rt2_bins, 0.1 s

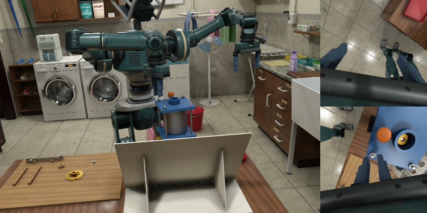R 422 -67 1127, 0 0 -100, 94 34 0, 18. L 395 406 1168, 0 0 -100, 0 -100 0, 110. Base. Camera 1488 -484 1463, -88 35 -33, 39 92 -6

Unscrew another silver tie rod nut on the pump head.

0 128 128 123 128 128 128 213 128 128 128 128 128 128 0 128 128 128
